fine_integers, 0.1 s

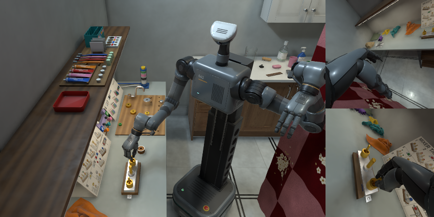R 561 -193 107, 4 2 -100, 100 4 4, 0, tips 17 38 123, 25 58 125, 6 51 124, -14 42 56. L 265 441 545, 0 0 -100, -100 0 0, 96, tips 17 13 122, 29 -106 123, 6 -107 125, -18 -107 121. Base. Camera 1124 594 1158, -58 -56 -60, -69 72 0
56066,-19326,10734,21640,22590,625,41,1671,3794,12324,2452,5839,12483,560,5133,12397,-1353,4247,5628,26528,44133,54479,22205,-22191,41,9600,1692,1269,12195,2906,-10599,12348,560,-10691,12459,-1799,-10701,12100,0,0,0

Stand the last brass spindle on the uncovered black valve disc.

56105,-19337,10637,21642,22591,613,385,1671,3594,12324,2451,6039,12483,560,5433,12397,-1340,4233,5659,26577,44110,54486,22205,-22191,33,9600,1692,1269,12195,2906,-10598,12349,560,-10689,12459,-1799,-10703,12099,-3,-2,0
